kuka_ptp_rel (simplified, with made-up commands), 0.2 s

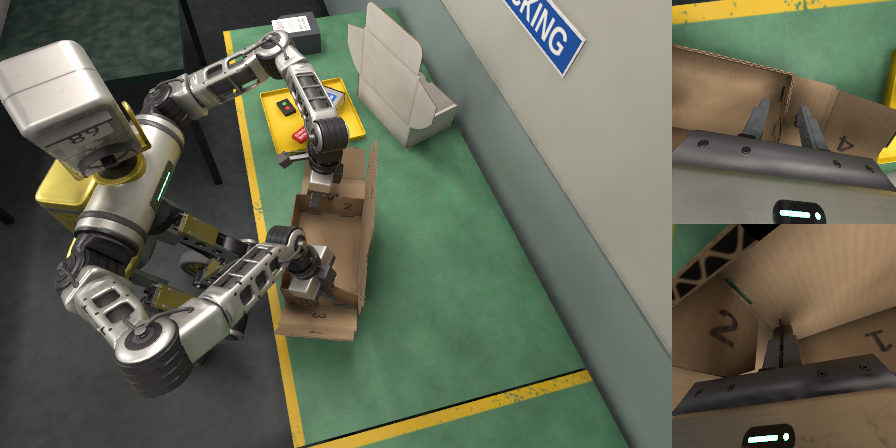R joints 122 32 -121 109 85 -68 89, 493 -144 26, 42 -11 -90, 24 97 0, 2. L joints 111 24 -97 86 -61 97 -115, 427 76 88, -17 -1 -99, -4 100 0, 40. Torso joints 219. Base. Camera 537 -459 881, -6 50 -86, 99 12 1

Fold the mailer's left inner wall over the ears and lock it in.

R: GRIP(0.0)
L: PTP_REL {A1 0.00, A2 0.02, A3 0.01, A4 0.05, A5 -0.01, A6 -0.01, A7 0.03}
